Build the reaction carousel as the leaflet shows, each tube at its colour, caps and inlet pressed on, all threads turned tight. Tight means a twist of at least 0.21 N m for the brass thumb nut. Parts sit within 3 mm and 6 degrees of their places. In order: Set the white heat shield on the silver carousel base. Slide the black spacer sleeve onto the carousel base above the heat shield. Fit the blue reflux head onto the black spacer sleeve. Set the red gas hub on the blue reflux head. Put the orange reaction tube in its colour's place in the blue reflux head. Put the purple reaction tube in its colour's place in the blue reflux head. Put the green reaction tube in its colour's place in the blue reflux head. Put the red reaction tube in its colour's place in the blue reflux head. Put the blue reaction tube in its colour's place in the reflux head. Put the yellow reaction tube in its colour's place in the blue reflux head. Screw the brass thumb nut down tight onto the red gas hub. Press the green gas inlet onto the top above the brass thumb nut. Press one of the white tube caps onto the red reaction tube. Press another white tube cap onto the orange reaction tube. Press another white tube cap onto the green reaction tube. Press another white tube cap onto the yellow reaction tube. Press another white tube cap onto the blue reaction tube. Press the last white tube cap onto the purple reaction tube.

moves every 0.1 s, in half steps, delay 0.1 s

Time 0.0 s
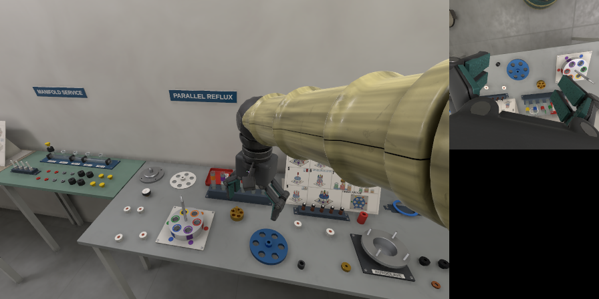C534 R512601340500600500419500558112e531508226

hold
R500496500
R500486500e500488500
R499474502e500474500
R497462500e500462500
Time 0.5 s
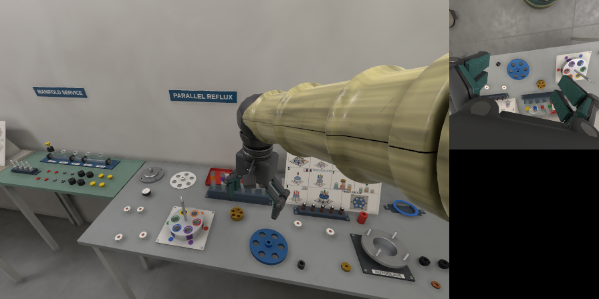C534 R512598340500600501419500558112e531506226

R498454499e498458499
R500450500e497456498
R500452500e498458499
R500460500e500460500
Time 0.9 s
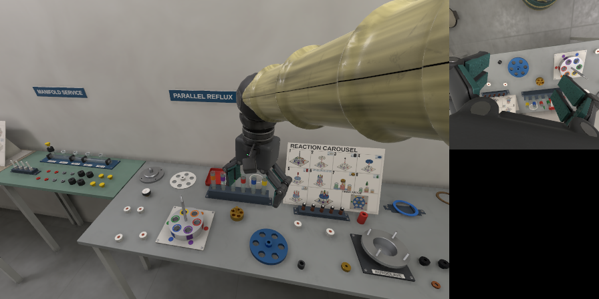C534 R512588340500600501419500558112e531496226

R500462500e502460501
R500460500e502458501
R498458499e500456500
R498456499e498456499
